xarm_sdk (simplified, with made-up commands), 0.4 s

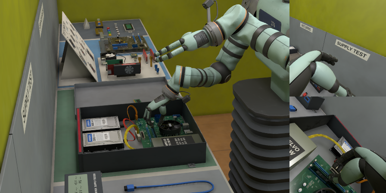R 452 -72 80, 3 0 -100, 100 0 3, 13, tips 12 26 104, 18 52 105, 3 52 105. L 483 296 488, 76 -47 -46, -54 -84 -4, 81, tips 13 10 103, 18 -89 104, 3 -89 105. Base. Camera 705 1477 898, -13 -90 -41, -99 15 -2
right.set_servo_cartesian([452.3, -72.4, 80.2, 178.2, 0.1, 90.2])
right.set_gripper_position(141)
right.move_thumb(12.5, 26.2, 104.2)
right.move_index(17.7, 52.3, 105.1)
right.move_middle(3.1, 52.1, 104.7)
left.set_servo_cartesian([482.7, 296.0, 487.8, -175.3, -62.8, -36.8])
left.set_gripper_position(850)
left.move_thumb(12.7, 10.3, 103.3)
left.move_index(17.8, -89.0, 104.3)
left.move_middle(3.4, -89.5, 105.3)
base.move(0.0, 0.0, 0.0)

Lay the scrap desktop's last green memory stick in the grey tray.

right.set_servo_cartesian([451.6, -71.7, 64.8, 178.8, 0.3, 90.2])
right.set_gripper_position(142)
right.move_thumb(12.5, 26.0, 104.2)
right.move_index(17.7, 51.8, 105.1)
left.set_servo_cartesian([482.5, 296.2, 487.8, -175.4, -62.8, -36.7])
base.move(-0.1, 0.0, 0.0)
